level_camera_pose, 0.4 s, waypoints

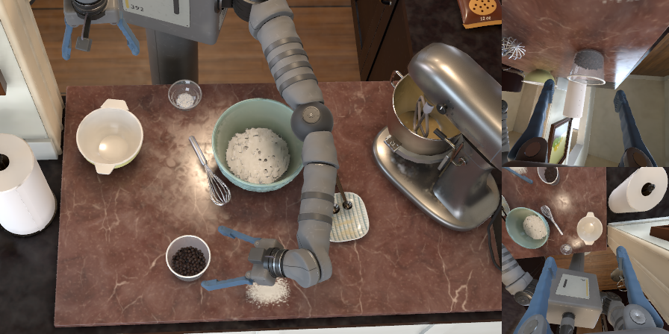R -230 1362 866, 0 100 0, -99 0 -11, 124. L 18 1748 545, -82 53 22, -26 0 -97, 124. Camera 2782, 5 91 41, 100 -6 0
R442840467500600500401500489124 L505937386418553522474500403124

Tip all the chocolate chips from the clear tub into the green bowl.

L497942387
